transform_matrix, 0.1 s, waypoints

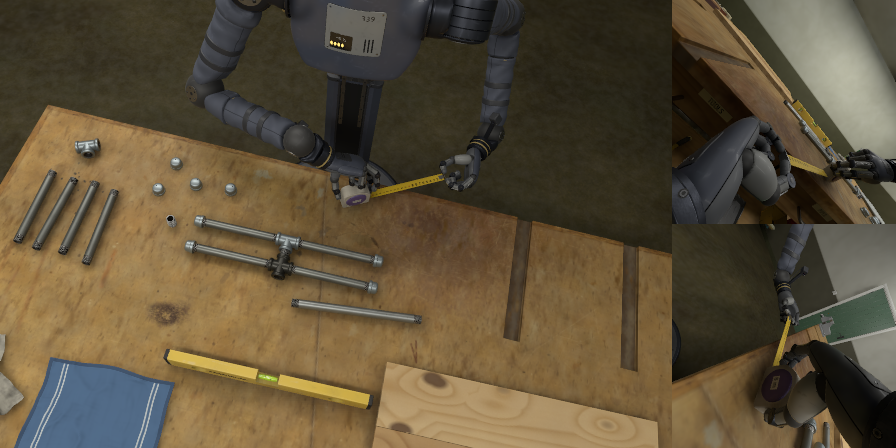R 292 58 45, 31 28 -91, -44 89 13, 70, tips 15 4 125, 24 85 125, 6 93 125, -10 43 56, -22 42 51. L 188 274 13, 45 -89 0, -89 -45 0, 4, tips 18 -34 106, 18 -62 107, 7 -44 68, -10 -41 61, -22 -40 55. Camera 1045 78 1324, -45 -3 -89, -18 98 5
right matrix: -0.844 -0.440 0.307 0.292 -0.360 0.889 0.284 0.058 -0.398 0.129 -0.909 0.045; gripper: 0.070; thumb: 0.015 0.004 0.125; index: 0.024 0.085 0.125; middle: 0.006 0.093 0.125; ring: -0.010 0.043 0.056; little: -0.022 0.042 0.051
left matrix: 0.002 -0.891 0.455 0.188 0.000 -0.455 -0.891 0.274 1.000 0.002 -0.001 0.013; gripper: 0.004; thumb: 0.018 -0.034 0.106; index: 0.018 -0.062 0.107; middle: 0.007 -0.044 0.068; ring: -0.010 -0.041 0.061; little: -0.022 -0.040 0.055

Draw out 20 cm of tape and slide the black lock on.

right matrix: -0.843 -0.439 0.310 0.292 -0.359 0.889 0.283 0.058 -0.400 0.127 -0.908 0.041; gripper: 0.056; thumb: 0.015 0.026 0.124; index: 0.023 0.074 0.126; middle: 0.006 0.080 0.124; ring: -0.010 0.042 0.056
left matrix: 0.003 -0.891 0.455 0.188 -0.001 -0.455 -0.891 0.275 1.000 0.002 -0.002 0.009; gripper: 0.000; thumb: 0.018 -0.037 0.105; index: 0.019 -0.060 0.106; little: -0.021 -0.040 0.055
